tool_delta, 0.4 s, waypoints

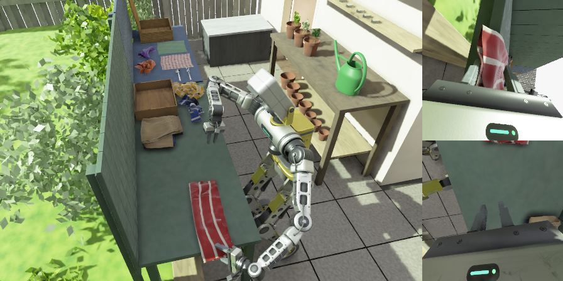R -29 1137 1274, -17 98 -6, -92 -18 -34, 26. L -3 1311 703, -76 26 60, -7 -94 33, 52. Base. Camera 2112, -2 66 75, 100 3 0

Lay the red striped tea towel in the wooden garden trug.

R500500499500500500500 L506503492501500501478
